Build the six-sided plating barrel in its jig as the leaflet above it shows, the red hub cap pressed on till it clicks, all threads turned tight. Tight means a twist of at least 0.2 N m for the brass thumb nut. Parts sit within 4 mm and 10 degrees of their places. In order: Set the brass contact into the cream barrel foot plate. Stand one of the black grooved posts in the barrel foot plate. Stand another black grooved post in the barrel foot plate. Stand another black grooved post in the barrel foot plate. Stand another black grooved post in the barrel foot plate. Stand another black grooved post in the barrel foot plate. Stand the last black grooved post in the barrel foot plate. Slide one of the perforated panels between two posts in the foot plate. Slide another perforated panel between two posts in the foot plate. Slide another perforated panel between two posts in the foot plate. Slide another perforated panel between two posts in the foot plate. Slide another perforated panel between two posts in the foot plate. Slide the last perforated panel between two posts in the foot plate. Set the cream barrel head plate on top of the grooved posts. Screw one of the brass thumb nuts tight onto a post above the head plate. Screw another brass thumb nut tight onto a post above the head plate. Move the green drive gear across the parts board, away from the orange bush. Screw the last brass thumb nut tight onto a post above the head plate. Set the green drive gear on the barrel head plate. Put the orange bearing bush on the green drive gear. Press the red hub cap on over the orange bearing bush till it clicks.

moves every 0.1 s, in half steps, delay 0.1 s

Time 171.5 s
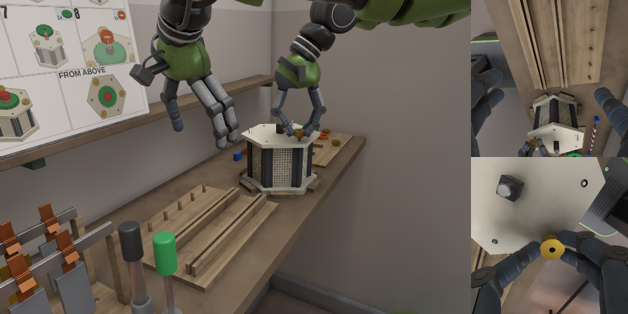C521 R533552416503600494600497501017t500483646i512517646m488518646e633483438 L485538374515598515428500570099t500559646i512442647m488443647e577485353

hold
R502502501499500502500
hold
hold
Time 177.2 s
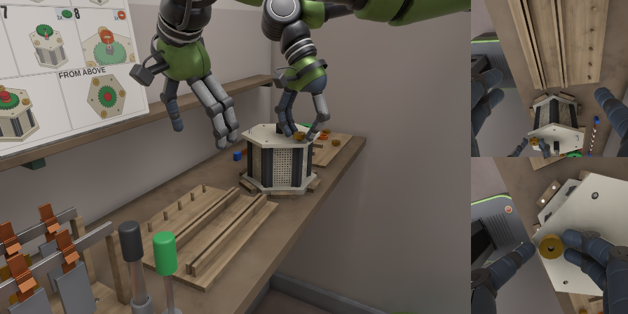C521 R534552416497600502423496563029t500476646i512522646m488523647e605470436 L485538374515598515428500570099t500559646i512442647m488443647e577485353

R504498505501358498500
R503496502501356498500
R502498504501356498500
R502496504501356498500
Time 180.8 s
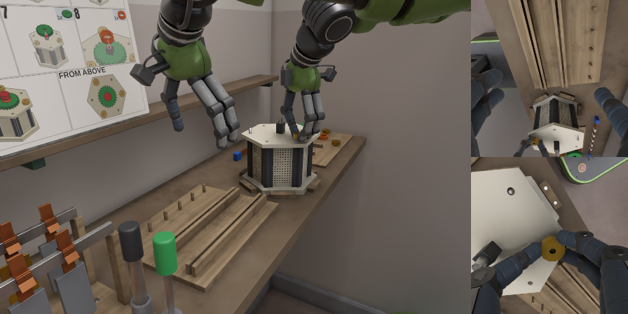C521 R534553417500600496527496404015t500485644i512515646m488518646e618477430 L486538374515598515428500570099t500559646i512442647m488443647e576485353

R503498502501646498500
R503498502501646498500
R506496501501646498500
R506496501501646498500
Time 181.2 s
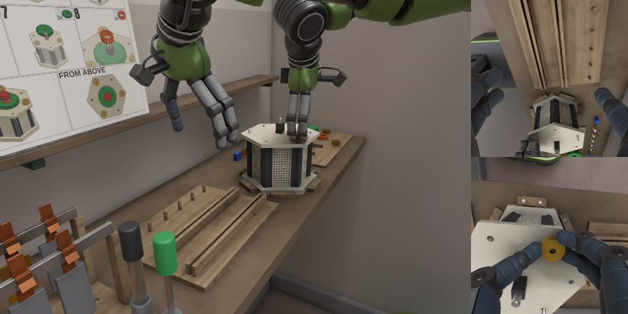C521 R534553417498600497453496412015t500485644i512516646m488518646e608471427 L485538374515598515428500570099t500559646i512442647m488443647e576485353

R504498500499646497500
R504498500499646497500
R504496500499648497500
R504496500498648499500
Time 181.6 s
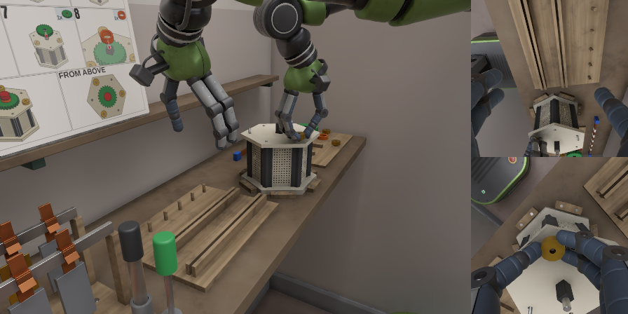C521 R534553416496600500402496478015t500485644i512516646m488518646e599465429 L485538374515598515428500570099t500559646i512442647m488443647e577485353

R503498499497648498500
R503498499496646500500
R503498499496646500500
R502498501497646501500
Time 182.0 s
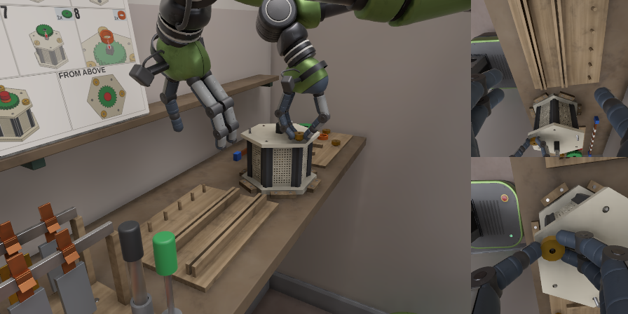C521 R534553416497600503421496561015t500485644i512515645m488518646e602468435 L485538374515598515428500570099t500559646i512442647m488443647e577485353

R500498500497648501500
R499496502497648501500
R499496502497646501500
R499498502498646503500
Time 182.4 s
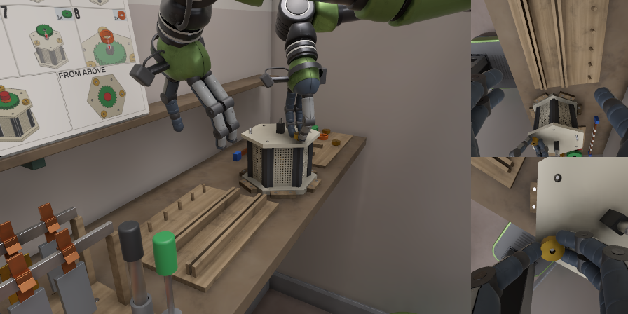C521 R534553416501600504496496600015t500485644i512515645m488518646e615476439 L485538374515598515428500570099t500559646i512442647m488443647e577485353

R501498503498644503500
R501498503500640504500t500526486m500474488
R502498504498626503500
R503498502500606504500
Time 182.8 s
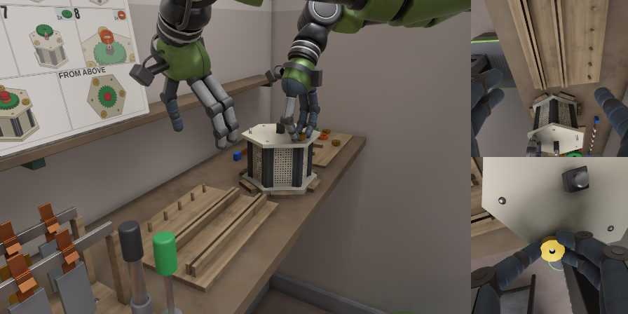C521 R533553416504600503573495569015t500485644i512515645m488518646e628482439 L485538374515598515428500570099t500559646i512442647m488443647e577485353

R503498502500576504500
R503498499500544504500
hold
hold
